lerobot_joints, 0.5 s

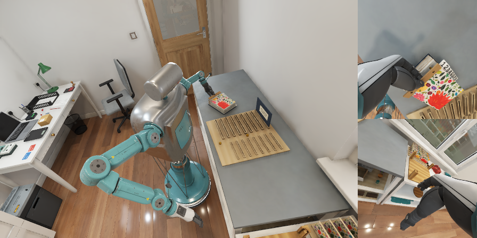R joints 29 121 -63 130 44 -14 60, 323 -467 163, 0 0 -100, 100 0 0, 96, tips 15 -12 123, 21 106 124, 4 106 125. L joints -38 34 68 81 89 -92 86, 168 605 80, 78 -55 -29, 21 -20 96, 0, tips 16 -40 125, 21 -55 125, 5 -55 125. Torso joints 328. Base. Camera 549 -661 1076, -40 61 -68, 91 37 -20
{"right_j1.pos": 29.4, "right_j2.pos": 120.6, "right_j3.pos": -62.8, "right_j4.pos": 130.2, "right_j5.pos": 44.1, "right_j6.pos": -13.8, "right_j7.pos": 60.4, "right_grip.pos": 100, "right_thumb_x.pos": 15.0, "right_thumb_y.pos": -12.0, "right_thumb_z.pos": 123.1, "right_index_x.pos": 21.2, "right_index_y.pos": 105.6, "right_index_z.pos": 124.3, "right_middle_x.pos": 4.0, "right_middle_y.pos": 106.3, "right_middle_z.pos": 125.3, "left_j1.pos": -37.6, "left_j2.pos": 33.5, "left_j3.pos": 68.4, "left_j4.pos": 80.8, "left_j5.pos": 88.6, "left_j6.pos": -91.5, "left_j7.pos": 85.6, "left_grip.pos": 0, "left_thumb_x.pos": 15.8, "left_thumb_y.pos": -40.2, "left_thumb_z.pos": 124.6, "left_index_x.pos": 20.6, "left_index_y.pos": -55.2, "left_index_z.pos": 125.3, "left_middle_x.pos": 4.7, "left_middle_y.pos": -54.9, "left_middle_z.pos": 125.4, "t1.pos": 327.8, "forward.pos": 0.0, "left.pos": 0.0, "turn_left.pos": 0.0}

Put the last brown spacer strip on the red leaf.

{"right_j1.pos": 29.4, "right_j2.pos": 120.6, "right_j3.pos": -62.8, "right_j4.pos": 130.2, "right_j5.pos": 44.1, "right_j6.pos": -13.9, "right_j7.pos": 60.4, "right_grip.pos": 100, "right_thumb_x.pos": 15.0, "right_thumb_y.pos": -12.0, "right_thumb_z.pos": 123.1, "right_index_x.pos": 21.2, "right_index_y.pos": 105.6, "right_index_z.pos": 124.3, "right_middle_x.pos": 4.0, "right_middle_y.pos": 106.3, "right_middle_z.pos": 125.3, "left_j1.pos": -37.5, "left_j2.pos": 33.5, "left_j3.pos": 68.2, "left_j4.pos": 80.5, "left_j5.pos": 88.5, "left_j6.pos": -91.4, "left_j7.pos": 85.4, "left_grip.pos": 1, "left_thumb_x.pos": 15.9, "left_thumb_y.pos": -48.8, "left_thumb_z.pos": 121.5, "left_index_x.pos": 20.9, "left_index_y.pos": -50.4, "left_index_z.pos": 123.5, "left_middle_x.pos": 4.8, "left_middle_y.pos": -51.8, "left_middle_z.pos": 124.1, "t1.pos": 327.8, "forward.pos": 0.1, "left.pos": -0.1, "turn_left.pos": 0.0}
